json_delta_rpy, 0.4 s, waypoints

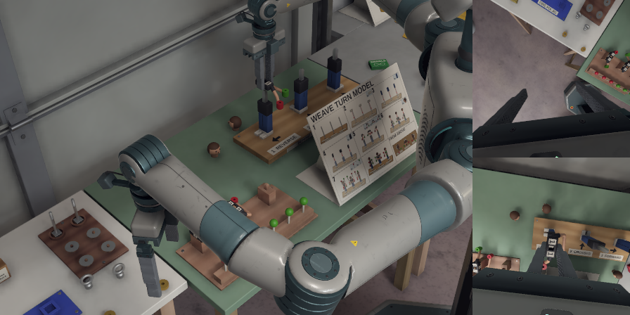R 553 -438 216, 0 0 -100, -61 -79 0, 26. L 629 427 380, 0 0 -100, 0 -100 0, 128. Base. Camera 304 1227 1357, 16 -74 -65, -98 -17 -5

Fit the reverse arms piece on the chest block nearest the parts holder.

{"right": {"position": {"x": 0.0, "y": 0.5, "z": -2.5}, "rotation": {"roll": 0.0, "pitch": -0.1, "yaw": 0.0}, "grip": 0.13}, "left": {"position": {"x": -0.3, "y": 0.1, "z": 0.0}, "rotation": {"roll": 0.0, "pitch": -0.1, "yaw": 0.0}}, "base": {"forward": -0.3, "left": -0.4, "turn_left": 0.0}}
